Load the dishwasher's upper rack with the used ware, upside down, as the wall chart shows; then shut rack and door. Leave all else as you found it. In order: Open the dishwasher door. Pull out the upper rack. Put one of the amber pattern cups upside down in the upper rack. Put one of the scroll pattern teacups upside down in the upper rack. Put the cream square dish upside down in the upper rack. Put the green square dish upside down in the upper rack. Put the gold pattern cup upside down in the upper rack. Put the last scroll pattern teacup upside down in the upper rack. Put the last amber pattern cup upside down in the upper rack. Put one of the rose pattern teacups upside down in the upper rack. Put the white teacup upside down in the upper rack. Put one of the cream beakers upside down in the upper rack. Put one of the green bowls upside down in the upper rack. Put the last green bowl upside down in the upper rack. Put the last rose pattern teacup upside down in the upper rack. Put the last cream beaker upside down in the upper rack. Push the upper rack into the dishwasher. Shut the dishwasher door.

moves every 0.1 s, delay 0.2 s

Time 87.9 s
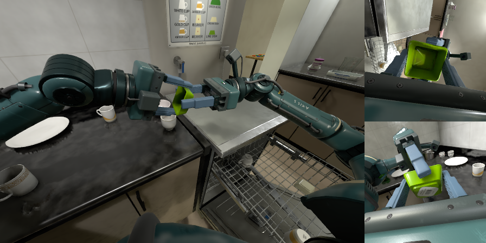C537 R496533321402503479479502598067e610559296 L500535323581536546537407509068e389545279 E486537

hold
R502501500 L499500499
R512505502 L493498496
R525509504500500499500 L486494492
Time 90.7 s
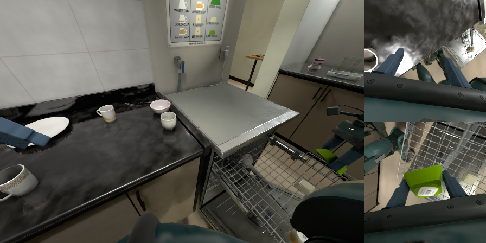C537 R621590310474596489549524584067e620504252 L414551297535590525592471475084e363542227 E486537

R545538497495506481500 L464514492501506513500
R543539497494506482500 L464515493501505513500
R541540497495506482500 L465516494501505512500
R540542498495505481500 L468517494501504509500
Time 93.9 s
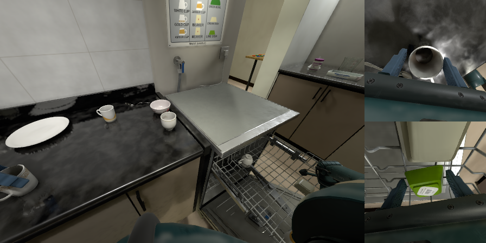C537 R670667307528591470572501569081e617575274 L386579295510597524593500462072e364542211 E486537

L500500500500500500494
hold
L500500500500500500494
hold
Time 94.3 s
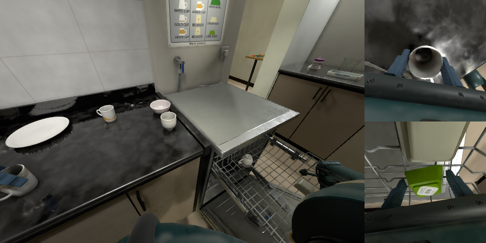C537 R670667307528591470572500569081e617575274 L386579295510597524592500462061e364542211 E486537

L500500500500500500494
R500498500
R498490503 L500494500
R495480507 L500487500
R491469510 L500479500
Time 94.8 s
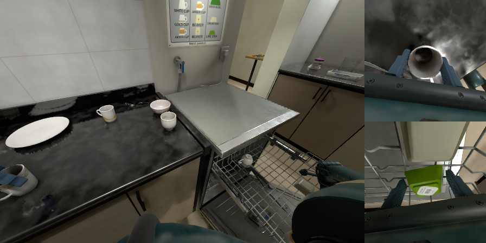C537 R670666308528591470572500569081e619573273 L386578295510597524592500462060e364542211 E486537

R489459510 L501473500500500499500
R489451507 L501469500499498495500
R488448503501500502500 L503467500498496491500
R483448501502498506500 L508471502498495488500
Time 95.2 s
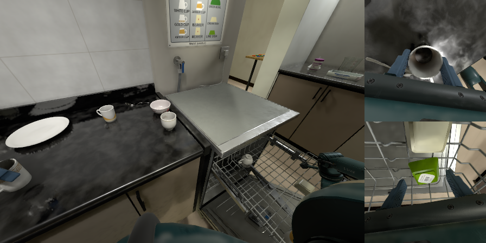C537 R666652311528591471572500569081e625557270 L386570295511597523593499462060e364542214 E486537

R477449500503497509500e501432500 L513476503498494488500e498499512
R471452500503496513500e495437497 L518481504497494488500e500498512
R467453500504495517500e493445492 L522484505497494487500
R463456500505494519500e493455486 L525488506497495487500
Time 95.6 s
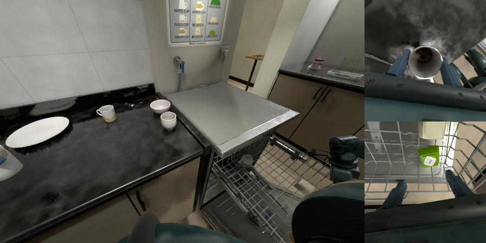C537 R658630311521594474570504572081e626529269 L390558296525594522594482470060e363541220 E486537

R461457501505494519500 L526490506498495487500
R459460501505495518500 L527491506498494487500
R457460501505495518500 L527492506498494488500
R454461501505494519500 L527492507498495488500
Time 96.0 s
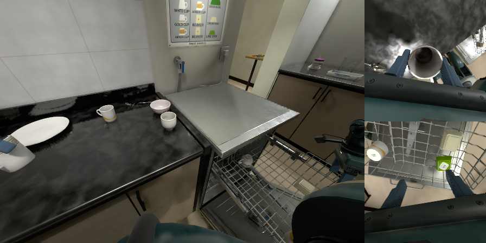C537 R643611311498598482561516578081e623513262 L401553298541589521590463479060e363542224 E486537

R453463502505494519500 L526493507497495487500
R453465502506494518500 L526493507497494487500
R452466502506494518500 L527494507498494487500
R451467502505494518500 L527494506498495487500
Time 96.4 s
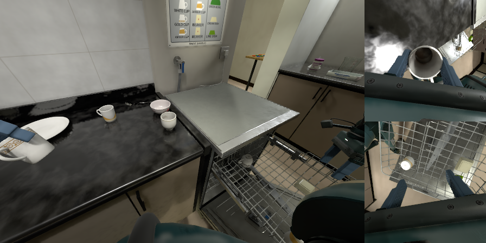C537 R623595312474596488549524584081e621505253 L412550301555581521583446488060e364543227 E486537

R449467503505494519500 L526495507498495487500
R448469503505495519500e503506487 L526495507497494488500
R448470503505495518500e505509490 L527495507497494488500
R448471503505494518500 L526495508498494487500
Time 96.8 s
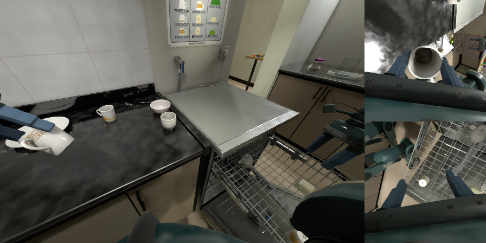C537 R602581312451587492534528590081e621505247 L424547303568570523572431496060e364544229 E486537

R448472503505494518500 L526495507498495487500
R447474503505494518500 L526496507498495487500
R446475504505494518500 L526495508498494487500
R447476504505495518500 L525496508497494487500
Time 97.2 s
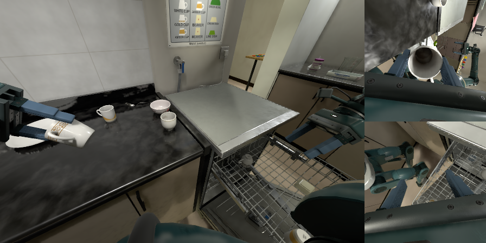C537 R580569314431572493519528594081e623509246 L435545306577557527559419505060e364546231 E486537

R446476504505495518500 L525496508497495488500
R446477505505495518500 L525496508498495488500
R446479506505494518500 L525496508498494487500
R446481506505494518500 L525496508497494487500
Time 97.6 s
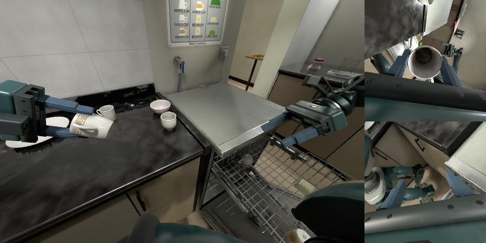C537 R557558315416553491504524597081e626517251 L446544310584544531542410512060e365549234 E486537

R446482506505495518500 L525496508497494488500e502505509
R445483507505495518500 L525497508498494488500e503504510
R445484507505495518500 L525497508498494487500e503505510
R446485508505495517500 L524497509498495487500e504505513
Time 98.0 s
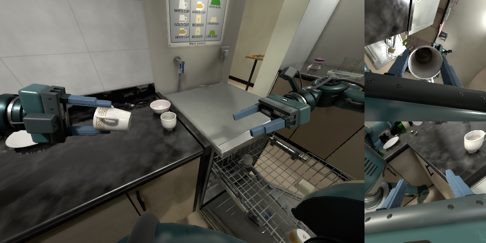C537 R533549317406531486490515598081e628534266 L457542313588529537523405519060e366551237 E486537

R446486509505495517500e474559549 L524497509498495488500
R446488510504496515500e468546547 L526497510498495488500
R447491509503497512500e463536544 L526498510498495490500
R455495508502499507500e467525535 L523499509498497493500
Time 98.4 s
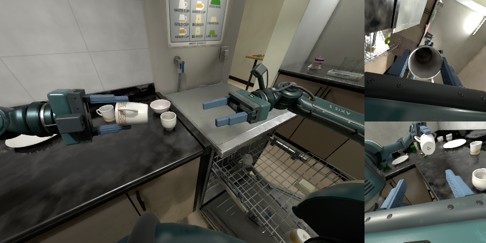C537 R510543320403508479479505598081e618558286 L468541317589514543504403523060e367553243 E486537

R467498507501500503500e474514525 L518499507
R482499505 L510500504500499499500
hold
R499501501
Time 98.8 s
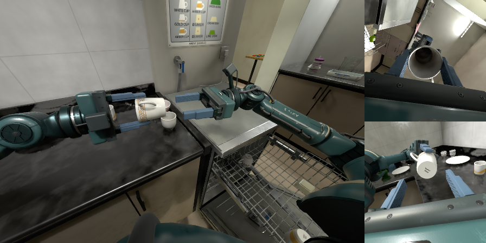C537 R494540323403500476476500597081e607565298 L477540321588507546495403525060e370550251 E486537

L500500500
hold
R498500500
R488500497
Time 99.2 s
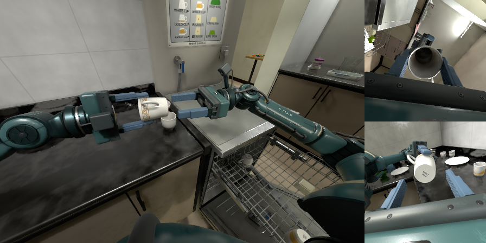C537 R493540323403500476476500597081e607565298 L477540321588507547494403525060e370550251 E486537

R477499493
R469500491501501500500
R468500491
R473500493
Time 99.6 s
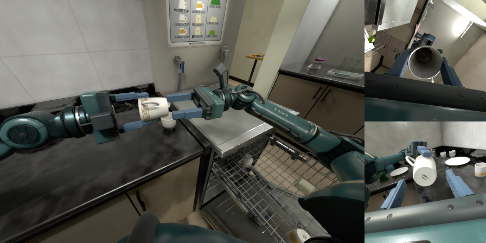C537 R484540321403500477477500597081e602566302 L477540321588507547494403525060e370550251 E486537

R481500496
R490500498
hold
hold
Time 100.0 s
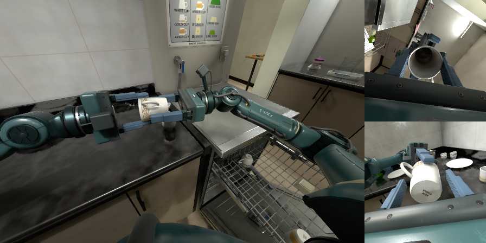C537 R476540319403500477477499597081e596565307 L477540321588507547495403525060e370550251 E486537

R501500500500500500494
hold
R500500500500500500494
hold
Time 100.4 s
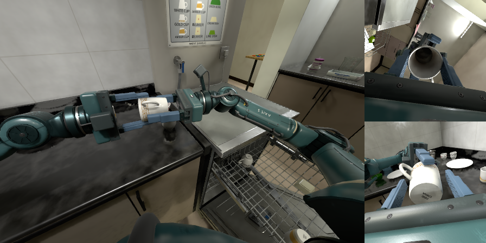C537 R476540319403500477477499597075e596565307 L477540321588507547495403525060e370550251 E486537

R500500500500500500494
hold
R500500500500500500494
hold
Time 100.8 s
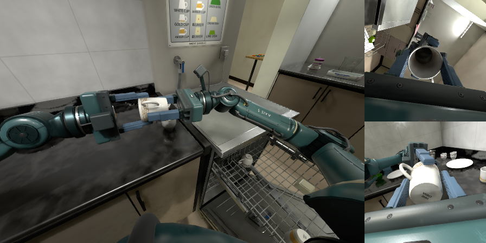C537 R476540319403500477477499597063e596565307 L477540321588507547494403525060e370550251 E486537

R500500500500500500494
hold
hold
hold
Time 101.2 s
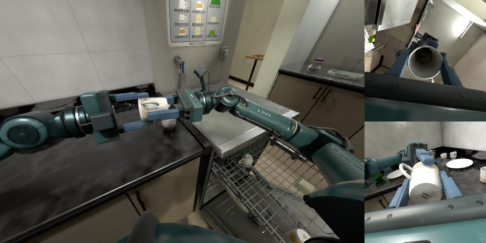C537 R476540319403500477477499597058e596565307 L477540321588507547495403525060e370550251 E486537

L500500500500500499520
hold
L500500500500500500500
hold
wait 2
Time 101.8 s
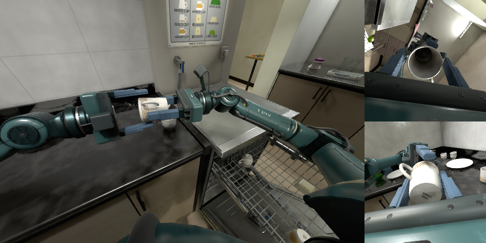C537 R476540319403500477477499597058e596565307 L477540321588507547494403525080e370550251 E486537

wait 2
B500501495
B503505481
B506511463
B510515448
B511516442
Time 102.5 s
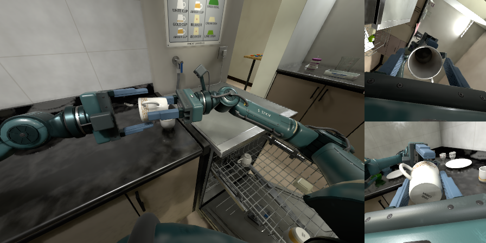C536 R476540319403500477477499597058e597565306 L477540321588507547494403525080e369550253 E486537

B510515446
B507512458
B504507475
hold
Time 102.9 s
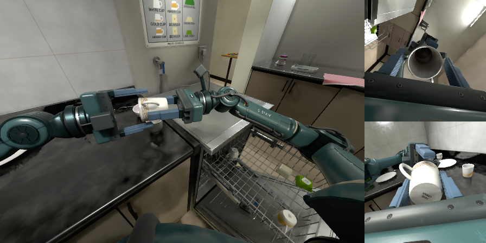C537 R476540319403500477477499597058e597565306 L477540321588507547494403525080e369550252 E486537

hold
hold
hold
hold
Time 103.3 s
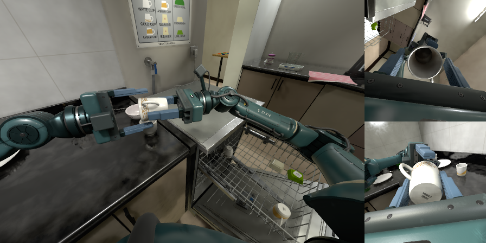C537 R476540319403500477477499597058e596565307 L477540321588507547494403525080e370550251 E486537

R513500503 L489499494
R527500505500500499500 L476498488500500500506
R541503504500500496500 L463499484499499501500
R549506502500501492500 L454501484497498504500
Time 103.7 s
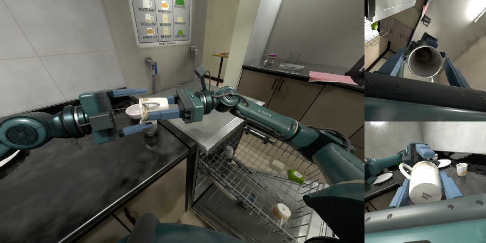C537 R479540320403500477477499597058e600565304 L474540319588507547494403525080e368552245 E486537

R554511500501501487500 L449503487495495508500
R556515497501501483500 L447505491493493511500
R556518496500501481500 L446507494491492512500
R555521494500501481500 L446508495490491513500
